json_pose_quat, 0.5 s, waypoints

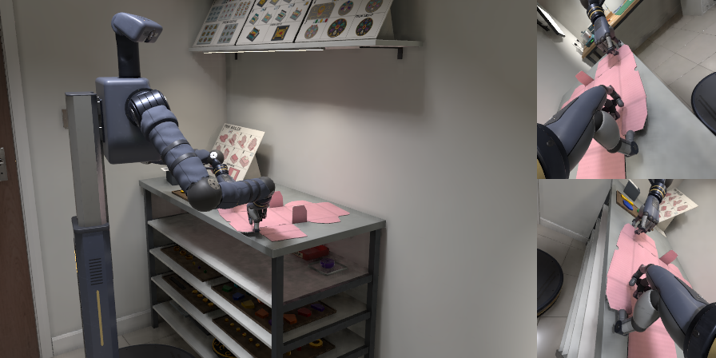R 423 -167 867, 2 9 -100, 19 98 10, 33, tips 16 13 108, 16 78 108, 6 43 74, -10 40 66, -22 39 59. L 429 132 867, 2 -10 -100, -15 98 -10, 33, tips 15 -13 108, 16 -79 108, 6 -44 74, -10 -40 66, -21 -39 60. Base. Camera -213 -1735 1457, 40 89 -23, 91 -41 0
{"right": {"position": [0.423, -0.167, 0.867], "rotation": [0.006, 0.097, 0.994, 0.048], "gripper": 0.033, "thumb": [0.016, 0.013, 0.108], "index": [0.016, 0.078, 0.108], "middle": [0.006, 0.043, 0.074], "ring": [-0.010, 0.040, 0.066], "little": [-0.022, 0.039, 0.059]}, "left": {"position": [0.429, 0.132, 0.867], "rotation": [0.005, -0.076, 0.996, -0.049], "gripper": 0.033, "thumb": [0.015, -0.013, 0.108], "index": [0.016, -0.079, 0.108], "middle": [0.006, -0.044, 0.074], "ring": [-0.010, -0.040, 0.066], "little": [-0.021, -0.039, 0.060]}, "base": [0.000, 0.000, 0.000]}

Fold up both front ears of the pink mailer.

{"right": {"position": [0.424, -0.141, 0.907], "rotation": [0.014, 0.103, 0.985, 0.134], "gripper": 0.028, "thumb": [0.016, 0.018, 0.106], "middle": [0.006, 0.044, 0.075], "ring": [-0.010, 0.040, 0.067]}, "left": {"position": [0.430, 0.106, 0.906], "rotation": [0.011, -0.083, 0.988, -0.131], "gripper": 0.028, "thumb": [0.017, -0.018, 0.106], "little": [-0.021, -0.039, 0.059]}, "base": [0.001, 0.000, 0.000]}
